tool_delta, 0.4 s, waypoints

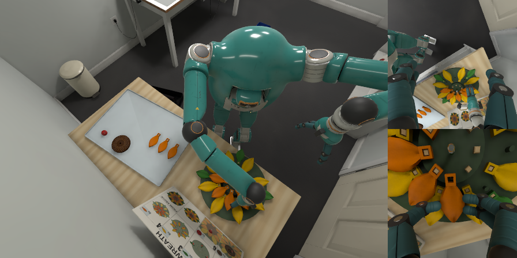R 182 897 55, 1 100 -4, 90 0 44, 36, tips 0 -28 130, 12 25 130, -12 25 130. L 408 652 241, 1 100 0, 24 0 -97, 126, tips 0 75 145, 12 -74 147, -12 -74 147. Base. Camera 1711, -4 90 43, 100 5 0

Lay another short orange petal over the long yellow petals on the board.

R501504507500499499485t500502498i500499500m500496499 L500500500 B500500500
